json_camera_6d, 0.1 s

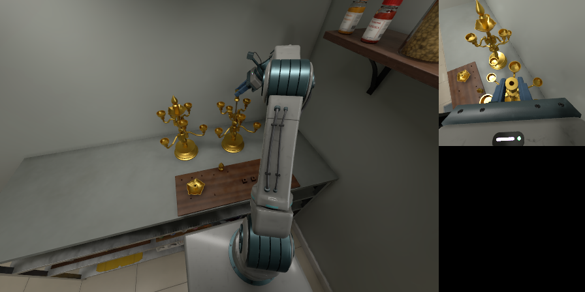R 89 -261 775, -67 38 63, 14 -77 62, 25. Base. Camera 784, 0 -66 -75
{"arm": {"position": [0.089, -0.261, 0.775], "rotation": [-0.725, -0.505, -0.468, 0.139, -0.774, 0.618], "gripper": 0.025}, "base": [0.000, 0.000, 0.000]}

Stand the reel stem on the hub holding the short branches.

{"arm": {"position": [0.089, -0.253, 0.783], "rotation": [-0.725, -0.505, -0.468, 0.139, -0.773, 0.619], "gripper": 0.000}, "base": [0.000, 0.000, 0.000]}
